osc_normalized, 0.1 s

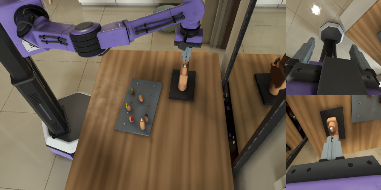R 563 -512 1051, 0 0 -100, -83 57 0, 4. L 422 27 1209, 0 0 -100, 0 -100 0, 94. Base. Camera 179 -1066 1716, 19 56 -81, 91 -40 -6

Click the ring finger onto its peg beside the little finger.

[-0.001, 0.005, 0.000, 0.000, 0.000, 0.000, 1.00, 0.000, 0.000, 0.000, 0.000, 0.000, 0.000, -1.00, 0.000, 0.000, 0.000]
